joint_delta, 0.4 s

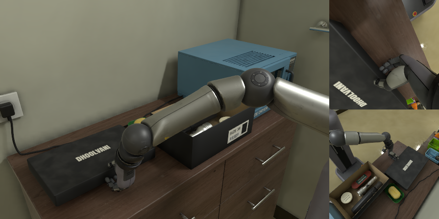R joints 109 -15 61 65 96 56 79, 560 200 871, 89 11 -44, -45 4 -89, 27, tips 13 17 105, 18 56 106, 3 58 107, -10 48 101. Torso joints 682. Camera 27 470 1375, 67 -58 -47, -66 -76 -1

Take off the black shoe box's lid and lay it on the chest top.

R501514538492555549450512t501494500i500508500m500508500r500510500
